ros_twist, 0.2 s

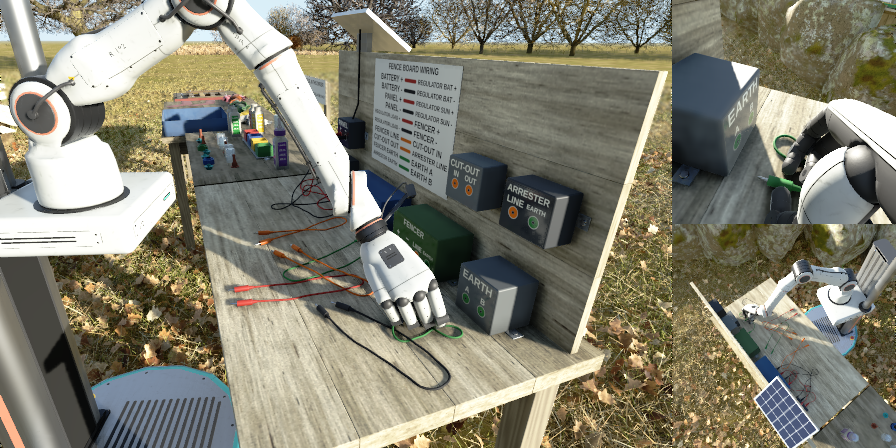R 752 -170 -2, 41 10 -91, 22 -97 0, 7, tips 25 47 154, 25 88 156, 9 62 105, -14 57 94, -30 55 85. Base. Camera 520 -806 495, 6 91 -42, 100 -7 0

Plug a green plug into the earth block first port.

twist: {linear: {x: 0.000, y: 0.000, z: 0.000}, angular: {x: 0.00, y: 0.00, z: 0.00}}
gripper: {position: 0.004}
thumb: {thumb_x: 0.001, thumb_y: 0.017, thumb_z: -0.002}
index: {index_x: 0.006, index_y: -0.021, index_z: -0.004}
middle: {middle_x: 0.000, middle_y: 0.000, middle_z: 0.000}
ring: {ring_x: 0.000, ring_y: 0.000, ring_z: 0.000}
little: {little_x: 0.000, little_y: 0.000, little_z: 0.000}
cmd_vel: {linear: {x: 0.000, y: 0.000}, angular: {z: 0.00}}
